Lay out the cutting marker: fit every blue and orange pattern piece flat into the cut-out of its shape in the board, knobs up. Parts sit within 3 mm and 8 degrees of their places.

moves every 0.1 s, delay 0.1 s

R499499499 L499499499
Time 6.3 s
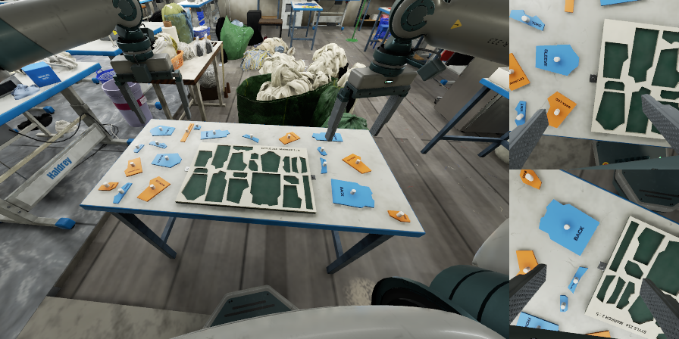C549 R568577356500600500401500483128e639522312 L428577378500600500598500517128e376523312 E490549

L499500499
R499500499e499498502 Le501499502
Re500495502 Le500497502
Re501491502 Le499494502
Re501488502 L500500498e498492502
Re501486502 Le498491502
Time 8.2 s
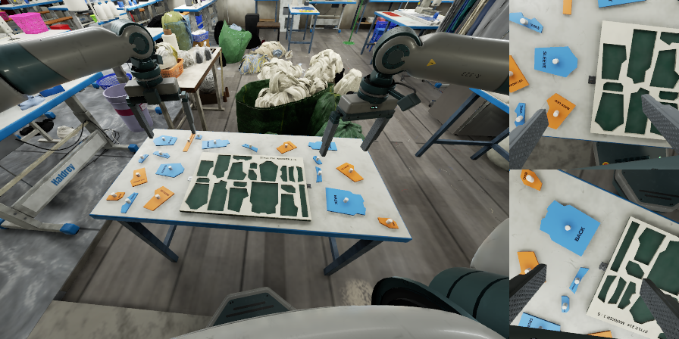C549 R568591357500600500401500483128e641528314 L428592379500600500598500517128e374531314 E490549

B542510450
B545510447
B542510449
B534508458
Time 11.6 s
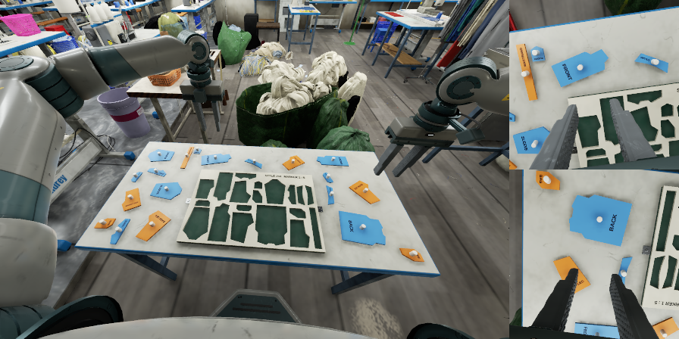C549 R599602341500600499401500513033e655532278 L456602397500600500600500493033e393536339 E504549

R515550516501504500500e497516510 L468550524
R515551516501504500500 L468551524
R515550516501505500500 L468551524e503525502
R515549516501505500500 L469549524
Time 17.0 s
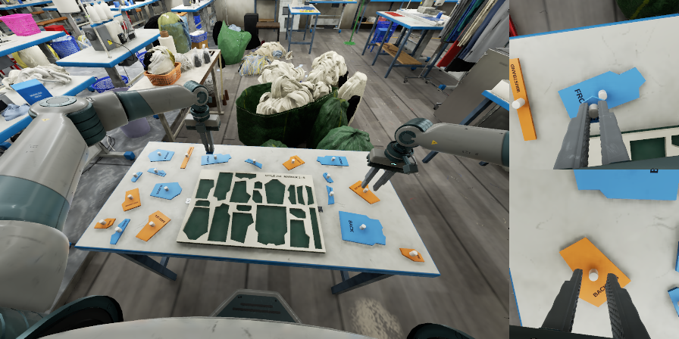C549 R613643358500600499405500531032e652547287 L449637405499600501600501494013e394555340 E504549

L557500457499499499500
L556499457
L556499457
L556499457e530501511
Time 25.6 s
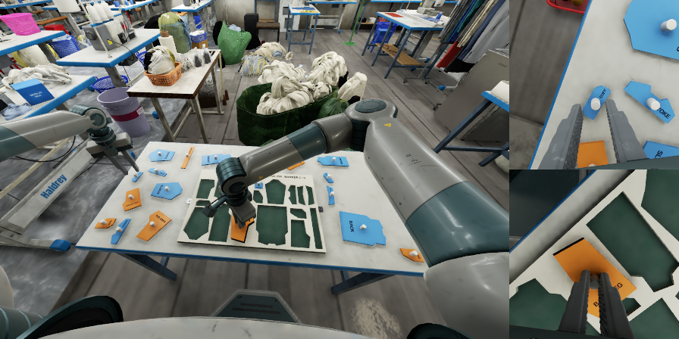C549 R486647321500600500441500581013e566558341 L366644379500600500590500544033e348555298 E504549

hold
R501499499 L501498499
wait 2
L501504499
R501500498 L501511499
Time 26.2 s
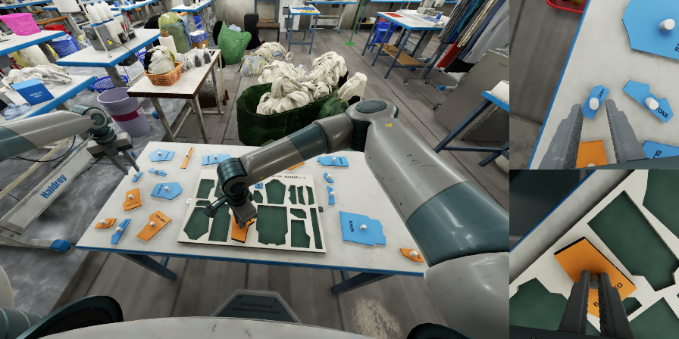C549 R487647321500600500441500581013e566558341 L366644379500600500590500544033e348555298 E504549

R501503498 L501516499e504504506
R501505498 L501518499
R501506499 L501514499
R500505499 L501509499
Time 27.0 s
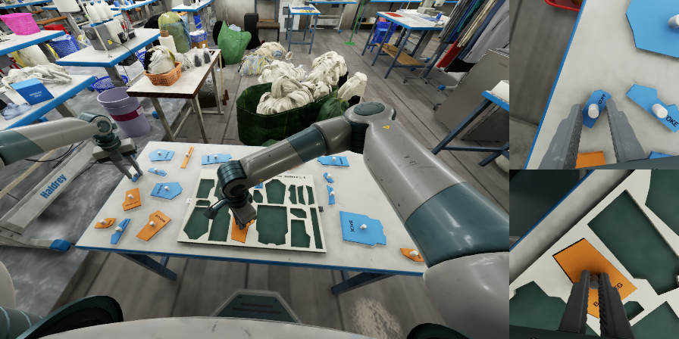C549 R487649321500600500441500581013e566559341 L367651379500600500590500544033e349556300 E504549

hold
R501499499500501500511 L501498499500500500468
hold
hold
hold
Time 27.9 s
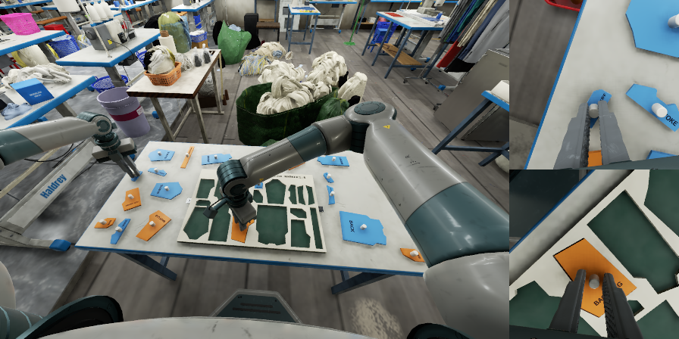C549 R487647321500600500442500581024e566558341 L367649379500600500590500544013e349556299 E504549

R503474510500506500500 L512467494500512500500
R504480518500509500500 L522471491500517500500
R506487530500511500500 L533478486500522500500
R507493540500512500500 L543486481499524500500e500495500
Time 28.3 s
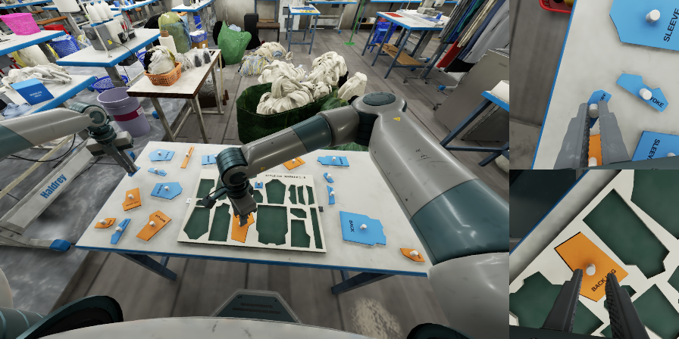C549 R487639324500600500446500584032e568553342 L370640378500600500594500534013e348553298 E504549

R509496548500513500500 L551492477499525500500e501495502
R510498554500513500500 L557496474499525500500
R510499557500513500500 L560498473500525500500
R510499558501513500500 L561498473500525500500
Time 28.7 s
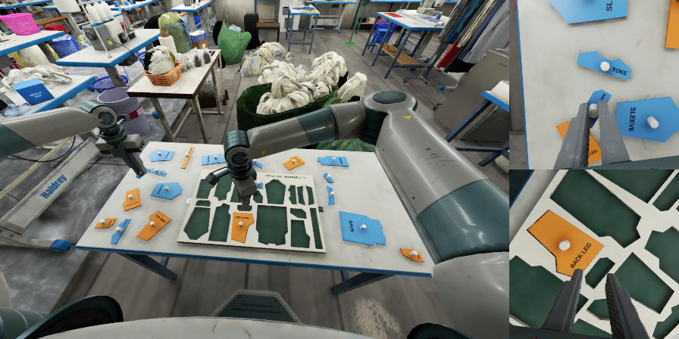C549 R489638339500600500459501591032e572552341 L385637372500600500600500507013e347552297 E504549

R510499558501513500500 L562498472500525499500
R510499558501513501500 L562498472499525499500e511499518
R511499558501513501500e495501501 L562499472499525499500
R511499559501513500500 L562499473499524500500
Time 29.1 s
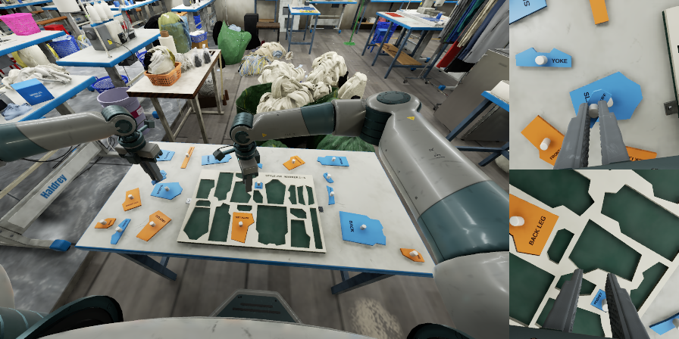C549 R492638358500600499473501596032e574553341 L405637363500600500598501479013e349552300 E504549

R511498559501513500500 L562499473500524500500
R510499558501513500500 L561499473500525500500
R509499556501513500500 L560500473500525499500
R509499554501512500500 L558502473499525499500
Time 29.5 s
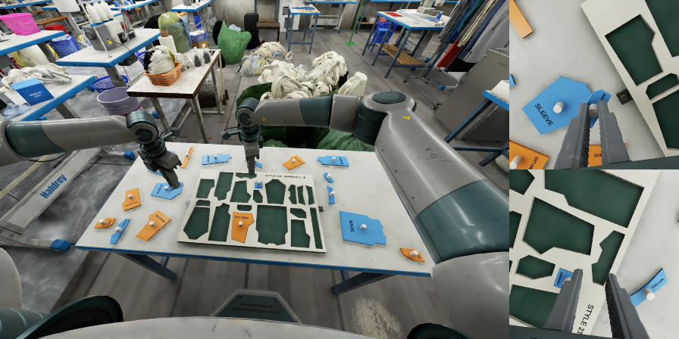C549 R495638378500600499487501599032e570553341 L424636355499600500588501452013e355551309 E504549

R509500549501512500500 L552505476499525499500
R507503541501513500500 L544509480500525500500
R506506531502512500500 L534514484500523500500
R504510521502511500500 L524518488500520500500e517508516
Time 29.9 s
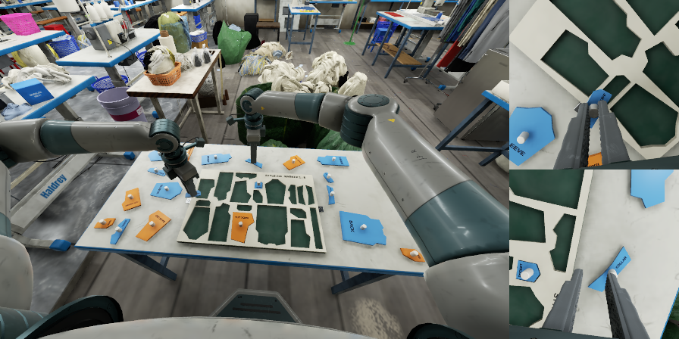C549 R498638395500600498502502600032e563555342 L442638347500600500571500429013e364554318 E504549

R502511512502508500500 L515519492500515499500
R501511506 L508516496
R501508502 L503511498
hold
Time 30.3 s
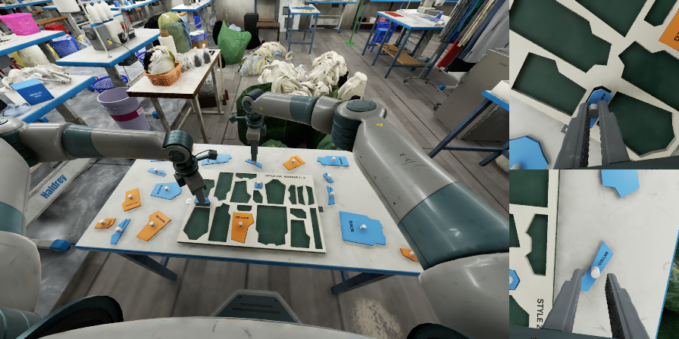C549 R499642400500600500512500599032e559558341 L448645344500600500556500417013e368557322 E504549

R501501499500500500500 L501502499
L501500499
hold
hold
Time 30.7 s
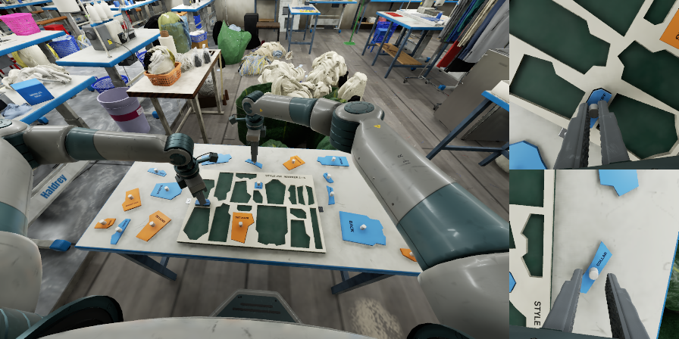C549 R499644401500600500512500599032e558559341 L448646344500600500555500417013e369558322 E504549

hold
hold
R500499498
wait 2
R501505498
R501511498 L500500499500500501500
R501516498 L500503499
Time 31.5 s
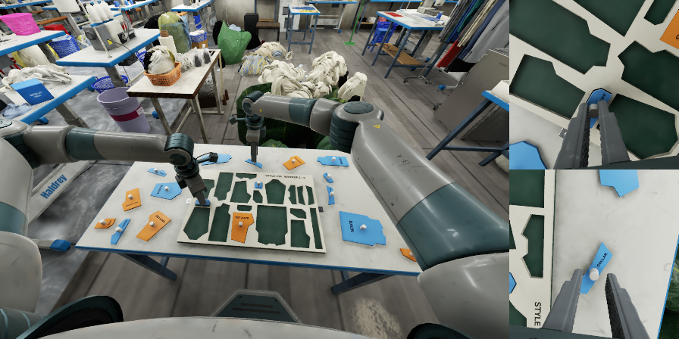C549 R499644401500600500512500599032e558559341 L448646344500600500555500417013e369558322 E504549

R501517499 L500505499
R501514499 L501506498
R502510499 L501505498
L501503499
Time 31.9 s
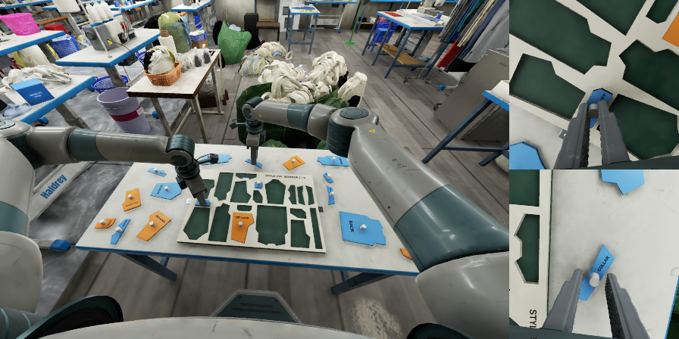C549 R499649401500600500512500599032e557563341 L448648344500600500555500417013e369559323 E504549

R502502499
R501500499 L501500499
hold
hold
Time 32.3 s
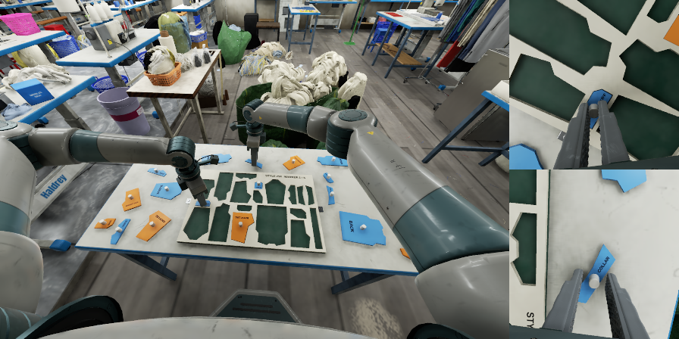C549 R499651401500600500512500599032e557564341 L448649344500600500555500417013e369559323 E504549

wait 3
L500500499
hold
hold
R501499499500500500468 L500500499500500500512
hold
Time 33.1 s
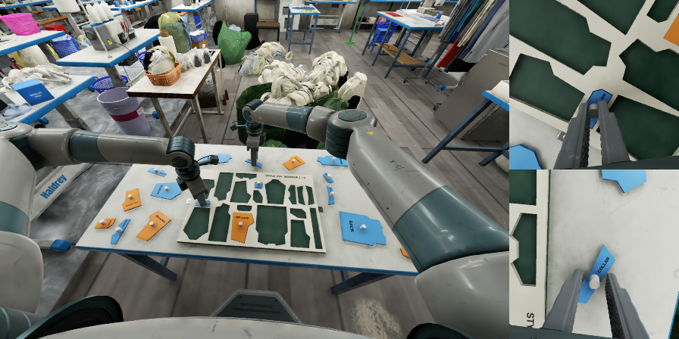C549 R499651401500600500512500599032e557564341 L448649344500600500555500417013e369559323 E504549

hold
hold
R501494498 L501493499
R501487498 L501485499
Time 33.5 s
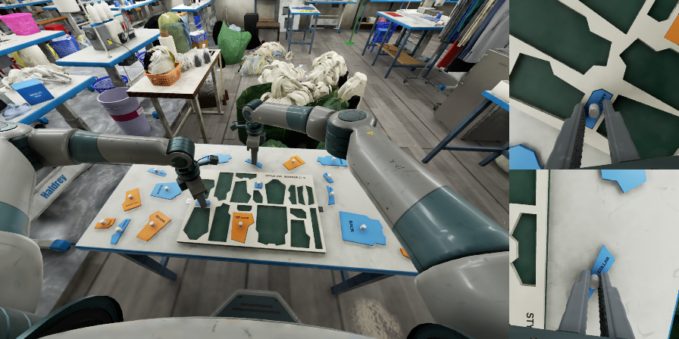C549 R499651401500600500512500599013e557564341 L448649344500600500555500417025e369559323 E504549

R502477498501496500500 L499477499500500500508
R504469496500490500500 L497472499500502500500
R508467491500482500500 L490473500500504500500
R514471485500473501500 L480479501500507500500
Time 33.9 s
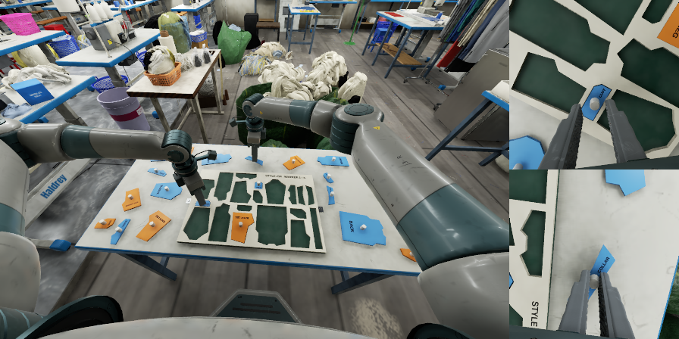C549 R499644400500600500506500600013e559560341 L447642344500600500555500416033e368557322 E504549

R522479478500466501500 L469487502500508500500
R529486471499462500500 L458492503500509500500
R534492465499461500500 L449496504500509501500e468491465
R537496462499461500500 L443497505501510501500
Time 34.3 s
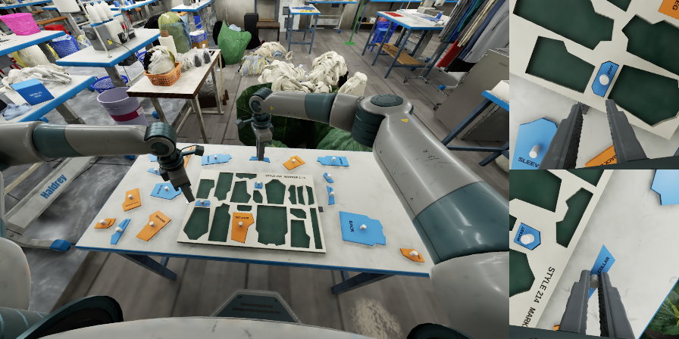C549 R506638393500600501469499595013e571555341 L436638345500600500547499412033e361553315 E504549

R539498460499461500500 L439498505501510501500
R541499459499461500500 L438499504500510500500
R541499458499461500500 L438499504500509500500
R541500458499461500500 L438499505500509501500
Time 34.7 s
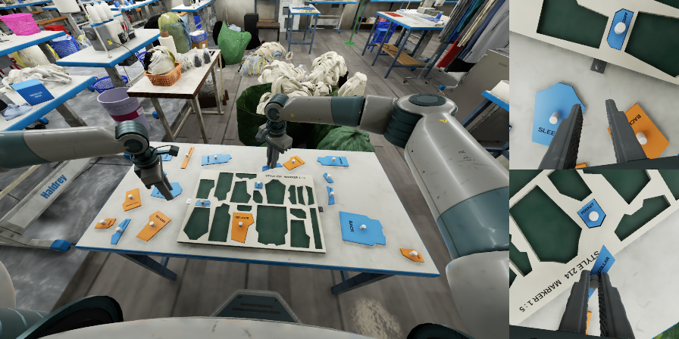C549 R519637381500600501431499572013e588553338 L416638347500600500536500407033e350551301 E504549

R541500458499461499500 L438499505500509501500
R541500459499461499500 L438499505500510501500
R540501460500461500500e543494479 L439499505500510501500
R538502461500461500500 L441499504501510501500
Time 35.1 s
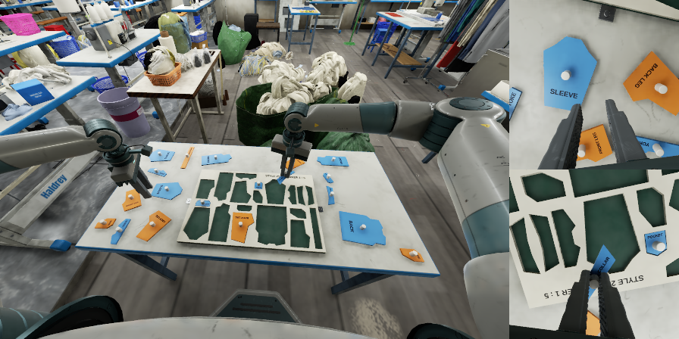C549 R532637368500600500406500535013e605552332 L396638349500600499526499404033e342551288 E504549

R534506465499461500500 L448500504501510501500
R529511470499461499500 L456502503501509500500
R522515477499463500500 L467506502500509500500
R516519484500468500500 L476510502500508501500
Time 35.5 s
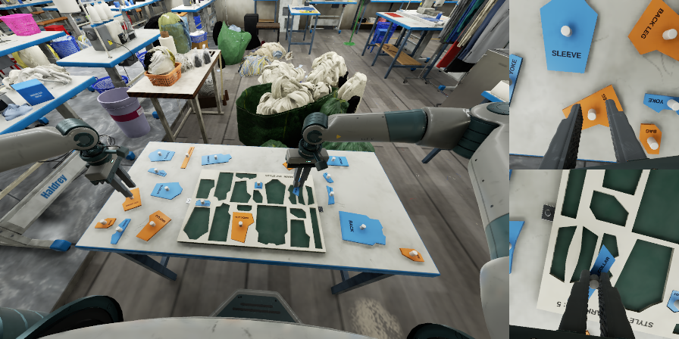C549 R542639357500600500400500491013e617550325 L379639351500600500515500401033e338551279 E504549

R510519490500477500500 L486511501500506501500
R506516495500487500500 L494511500
R502511497 L498508499
R501506498 Le501499504
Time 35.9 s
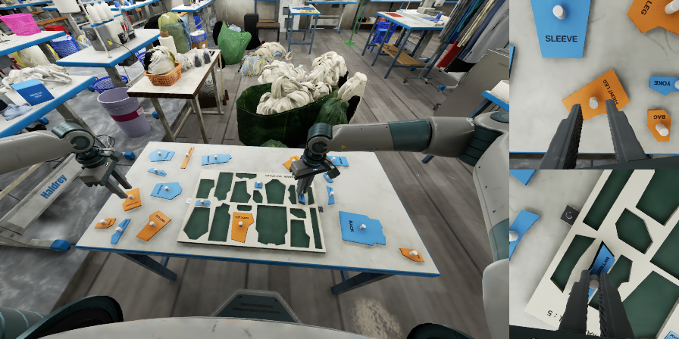C549 R546645354500600500406500467013e621553322 L374643351500600500509500400033e338552277 E504549

hold
hold
hold
hold
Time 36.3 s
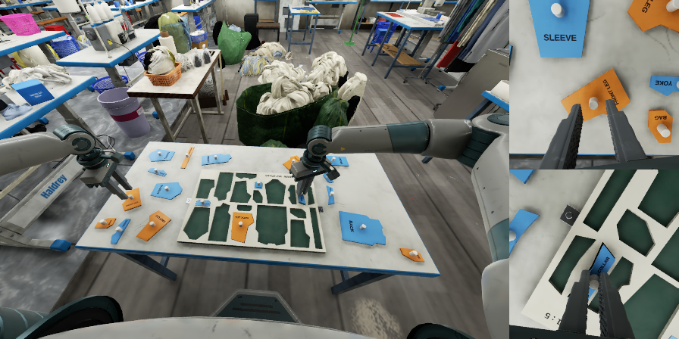C549 R546647354500600500406500466013e621554322 L374643351500600500509500400033e338552278 E504549

R501500499 L501505500
R501501499 L501511500
R501503499 L501517500
R501505499 L501517500
R501506499 L501514499
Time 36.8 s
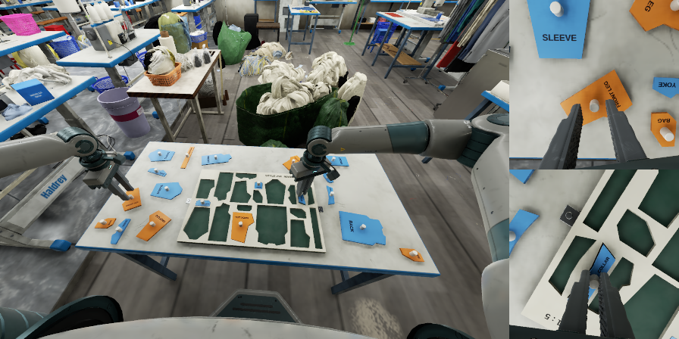C549 R546647354500600500406500466013e621555322 L374647351500600500509500400033e338552279 E504549

R501505499 L501509500
R501503499 L501505499
R501502499501500500500
hold
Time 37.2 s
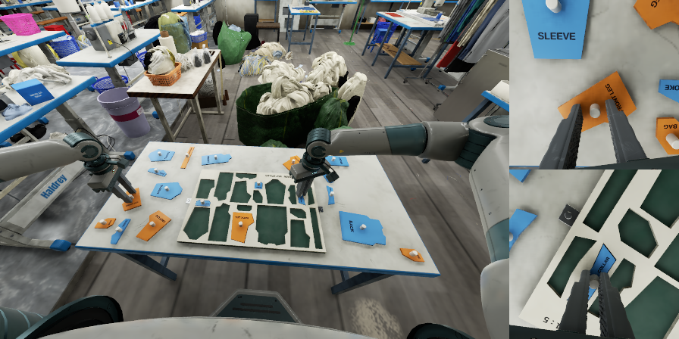C549 R546649354500600500406500466013e621556322 L374651351500600500509500400033e339553280 E504549

hold
R501500499
hold
R501500499500500500511 L501498499501500500468
hold
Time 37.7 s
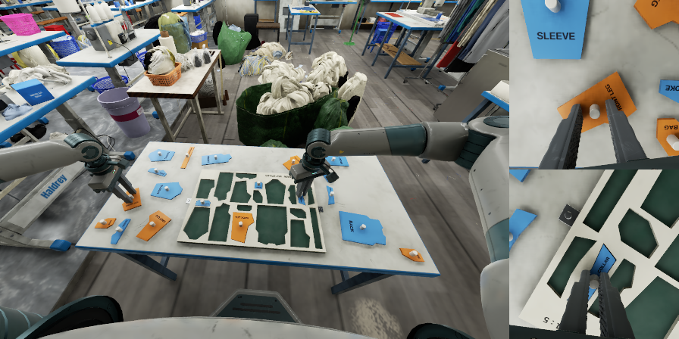C549 R546649354500600500406500466013e621556322 L374651351500600500509500400033e339554280 E504549

hold
L500499499500500500500
R501494499 L500494499
R501486499 L501487499
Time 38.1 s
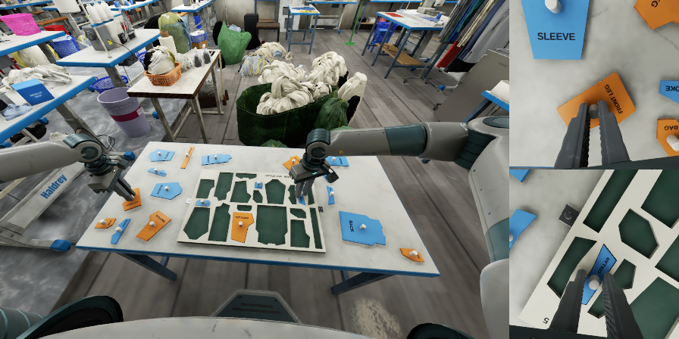C549 R546649354500600500406500466024e621556322 L374651351500600500509500400013e339553279 E504549

R501477499500501500508 L502477500500496500500
R502472499500504500500 L504469499500490500500
R504474499500508500500 L509467500500481500500
R508480499500512500500e505487497 L517471501500471500500
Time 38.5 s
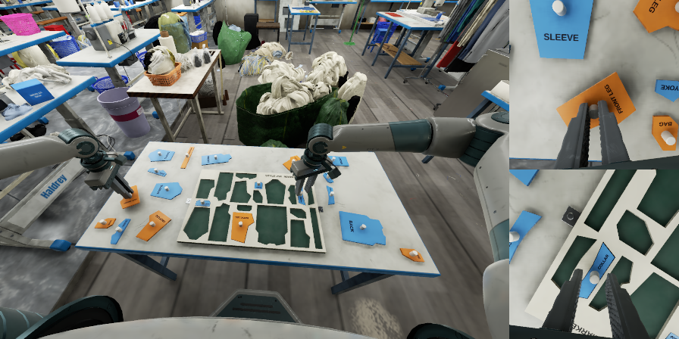C549 R546645354500600500406500467032e622553322 L374647351500600500511500401013e338552278 E504549

R512487499500515500500 L526478502500464500500e504493514
R516493500500517500500 L535486504500461500500
R518496500500518500500 L541491505500459500500
R520498499500518500500 L545496505500459499500
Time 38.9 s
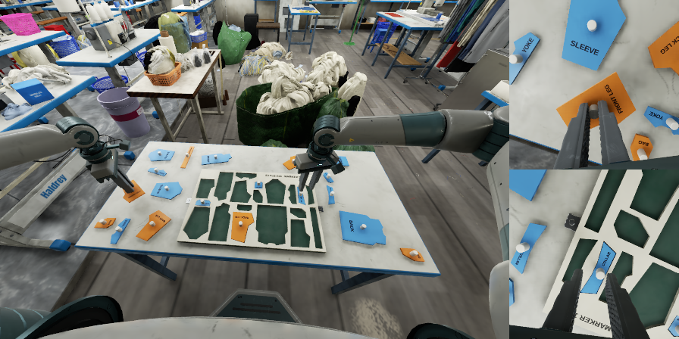C549 R548638354500600500402500480032e624549320 L380638352500600501542501409013e339550281 E504549

R521499499500518500500 L547498505500459499500
R522499499500518500500 L549499505500459499500
R522499500500518500500 L550498505500458499500
R522500500500518500500 L549499506500458499500e520499537
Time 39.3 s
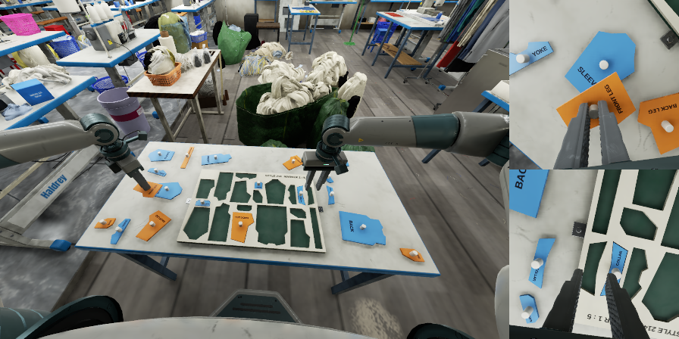C549 R555638354500600500400500503032e629549316 L396637354500600500582500442013e343550290 E504549

R522500500500517500500 L549498506500458500500e522499537
R522500500500517500500 L549498506500458500500
R522499500501517500500 L549498505500458500500
R522499499501518500500 L549500505500459499500
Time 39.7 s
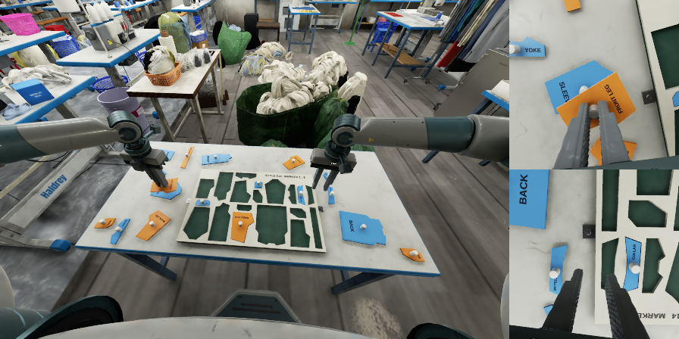C549 R562638354500600500403500523032e633549312 L412637357500600500599500486013e349550302 E504549

R522499499500518500500 L549499505500459499500
R522499499500518500500 L549499505500459499500e531503536
R521499500500518500500 L548500505500458499500
R520499500500518500500 L546502505500458499500
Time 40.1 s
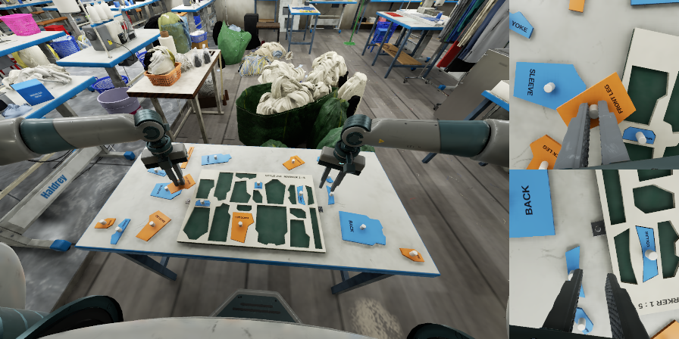C549 R569638354500600500409500542032e638550308 L428637359500600500595500532013e358552313 E504549

R518501500500517500500 L541505504500458499500
R515504499500517500500 L534510504500458500500
R512507499500516500500 L526514503500461500500e522511519
R508510499500514500500 L518518502501466500500e516512513
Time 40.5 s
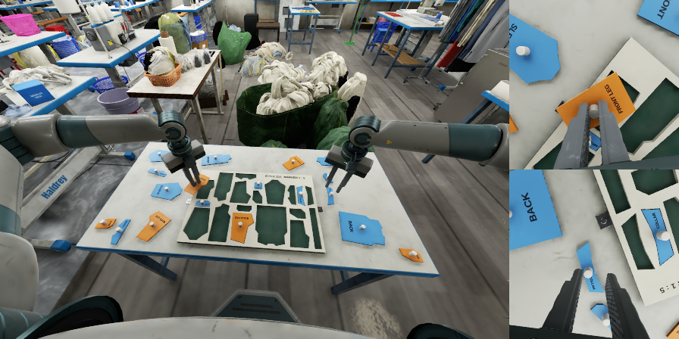C549 R575639355500600500420500559032e641551304 L441639361500600500569500572013e367555322 E504549

R505511499500511500500 L511518500501475499500e511511508
R502511499 L505516500
R500508499 L501511499
R500505499 L500506499500498500500
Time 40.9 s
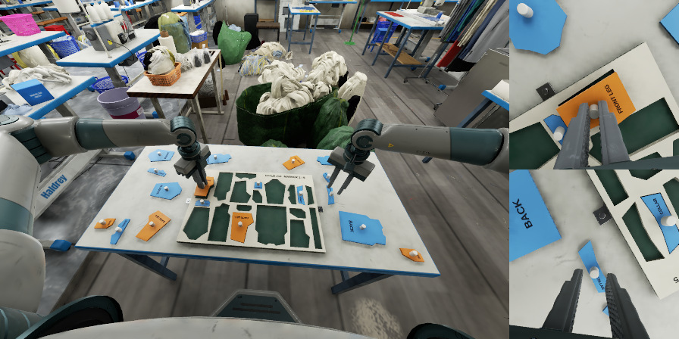C549 R578642354500600500428500570032e641552303 L446644361500600500543500590013e371558325 E504549

hold
R500500499
hold
hold
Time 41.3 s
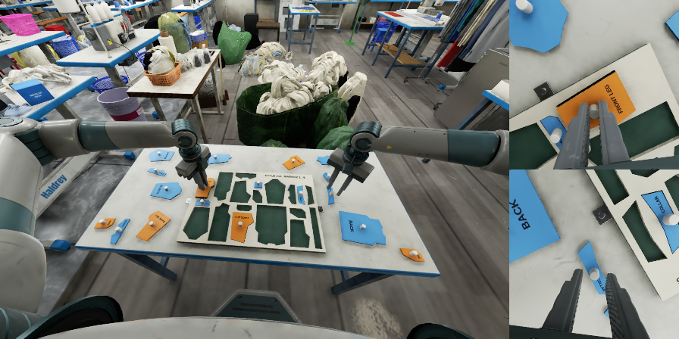C549 R578644355500600500429500570032e641553303 L446646361500600500541500591013e371558325 E504549

hold
hold
R499499499 L499499499
hold
R499499500
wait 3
R500505499 L500500499
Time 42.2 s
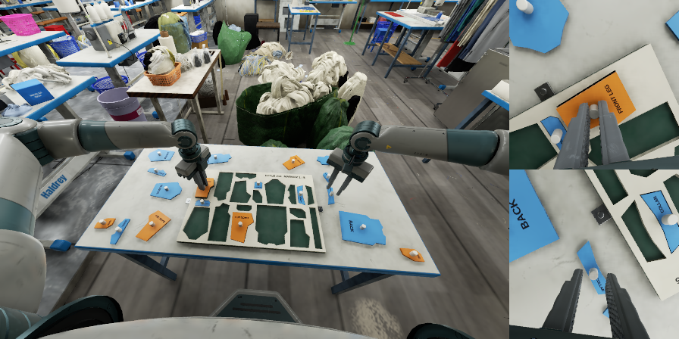C549 R577644355500600500429500570032e641553303 L446646361500600500541500591013e371558325 E504549

R500511499e497504503 L500501499
R500517499e497507503 L500503499
R500517499e496507504 L500505499
R500515499 L499506499
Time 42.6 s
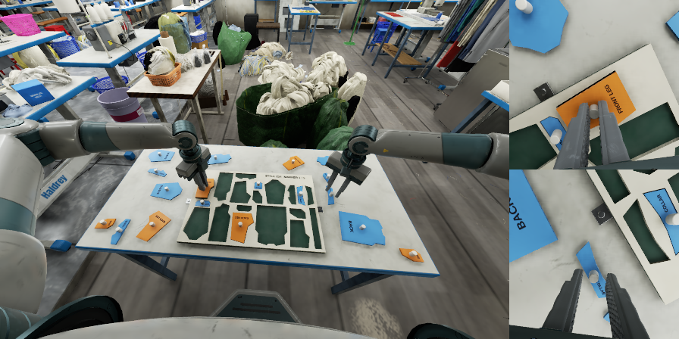C549 R577648355500600500429500570032e641555304 L446648361500600500541500591013e371559325 E504549

R500510499 L499506499
hold
hold
hold
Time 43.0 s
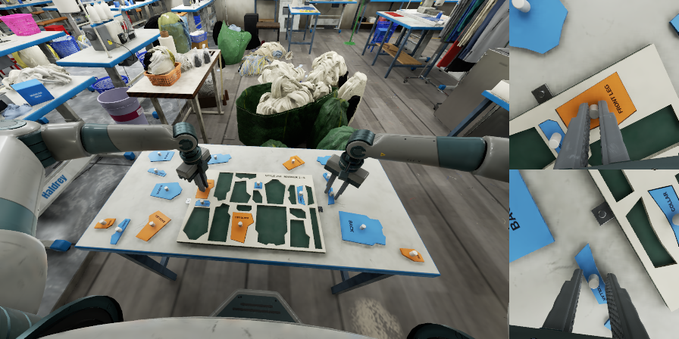C549 R577651355500600500429500570032e640556304 L446649361500600500541500591013e372560325 E504549

hold
R500499499501500500468 L500500499500500500512
hold
hold
hold
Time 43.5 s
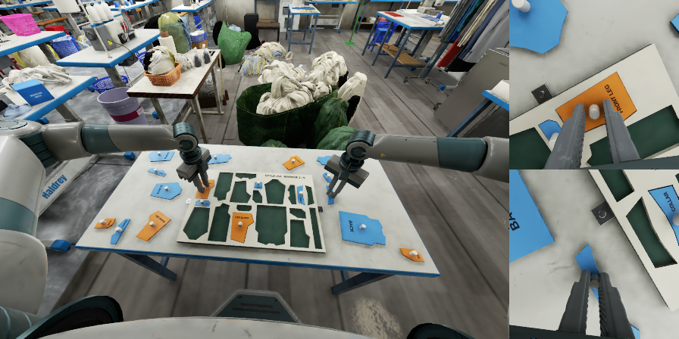C549 R577651355500600500429500570013e640556304 L446649361500600500541500591025e372560325 E504549

R500495499 L500494499
R500487499 L500485499
R499477499 L498477499501500500508
R496469499500499500500 L495472499
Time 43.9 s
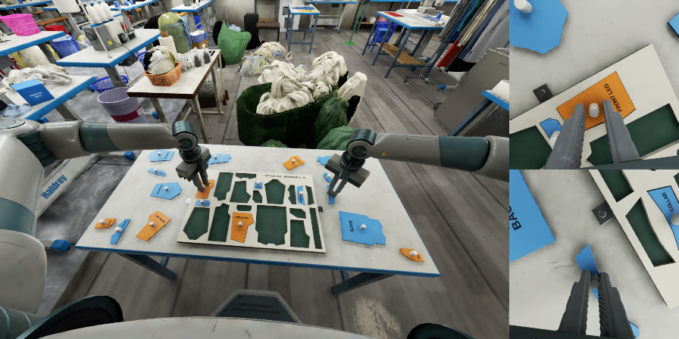C549 R578649355500600501429499570012e641556303 L446647361500600500541500591025e371559325 E504549

R491468498500498500500 L486474499
R485472499500497500500 L474479499500500500500
R478479498499497500500 L460487499
R470486497499496500500 L447493499e469491470
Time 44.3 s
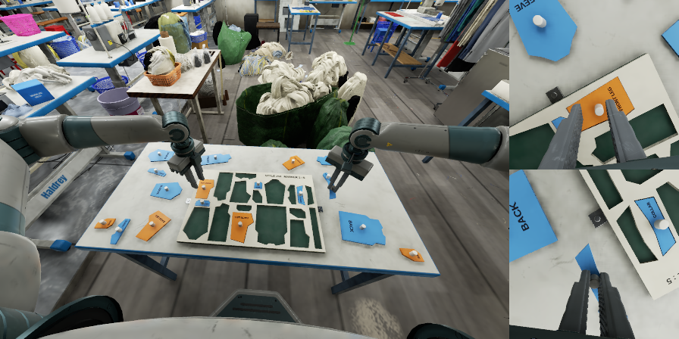C549 R574640355500600501427499569012e641551304 L441639361500600501541499591033e368556323 E504549

R465493497500496500500 L439496499
R463499497500496500500e477498524 L434498499
R465504497500496500500 L438500498
R470509497500496500500 L446503499
